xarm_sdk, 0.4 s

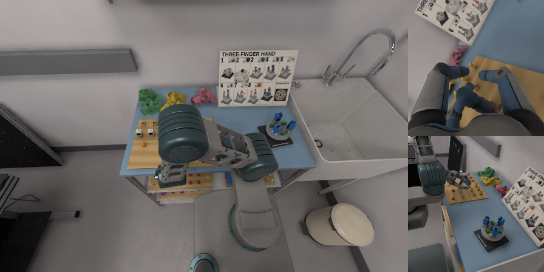R 463 176 86, 81 -34 -48, -41 25 -88, 0, tips 0 -33 158, 20 0 157, 0 -24 98, -20 0 157. Base. Head -2 57. Camera 10 161 731, 55 -2 -83, -3 -100 0
arm.set_servo_cartesian([462.9, 176.2, 86.2, -118.6, 3.6, -114.9])
arm.set_gripper_position(0)
arm.move_thumb(0.0, -32.7, 157.5)
arm.move_index(20.0, 0.0, 157.5)
arm.move_middle(0.0, -23.6, 98.5)
arm.move_ring(-20.2, 0.0, 157.3)
base.move(0.0, 0.0, 0.0)
head.move(-1.9, 56.6)

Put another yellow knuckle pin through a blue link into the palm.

arm.set_servo_cartesian([487.4, 212.9, 53.2, -112.3, 0.1, -105.2])
arm.set_gripper_position(2)
arm.move_thumb(0.0, -33.1, 157.5)
arm.move_index(19.8, 0.0, 157.4)
arm.move_middle(0.0, -23.5, 99.2)
arm.move_ring(-20.2, 0.0, 157.1)
base.move(0.1, 0.0, 0.0)
head.move(-2.0, 56.5)
